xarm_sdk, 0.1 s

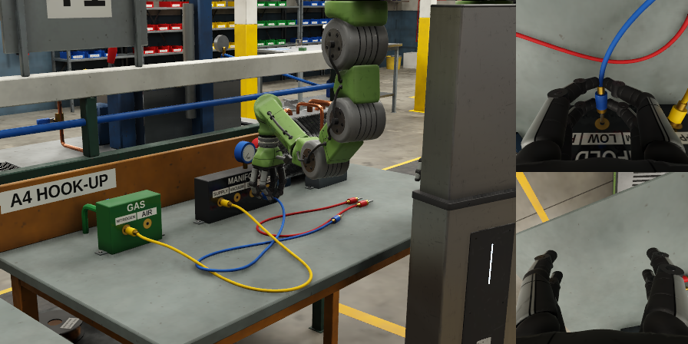R 319 -330 93, 0 0 -100, 0 100 0, 126, tips 18 -74 147, 18 74 147, -18 74 147, -18 -74 147. L 491 178 58, 1 0 -100, -25 97 0, 2, tips 18 7 145, 18 -11 145, -18 -14 145, -18 14 145. Base. Camera -1124 1128 609, 84 -48 -25, -49 -87 0
right.set_servo_cartesian([319.3, -330.2, 92.7, 179.9, -0.1, 180.0])
right.set_gripper_position(850)
right.move_thumb(18.4, -73.8, 146.7)
right.move_index(18.4, 73.7, 146.7)
right.move_middle(-18.4, 73.7, 146.7)
right.move_ring(-18.4, -73.6, 146.7)
left.set_servo_cartesian([490.7, 177.8, 58.4, -179.9, 0.3, -165.4])
left.set_gripper_position(17)
left.move_thumb(18.4, 7.4, 144.9)
left.move_index(18.4, -11.1, 145.4)
left.move_middle(-18.4, -13.9, 145.4)
left.move_ring(-18.4, 13.6, 145.1)
base.move(0.0, 0.0, 0.0)

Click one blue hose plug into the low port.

right.set_servo_cartesian([318.8, -330.3, 92.8, 179.9, 0.0, 180.0])
left.set_servo_cartesian([500.4, 180.8, 58.7, -180.0, 0.3, -165.4])
left.set_gripper_position(0)
left.move_thumb(18.6, -28.2, 117.8)
left.move_index(18.4, 38.0, 103.8)
left.move_middle(-18.4, 35.7, 104.8)
left.move_ring(-18.4, -35.0, 105.6)
base.move(0.0, 0.1, 0.0)
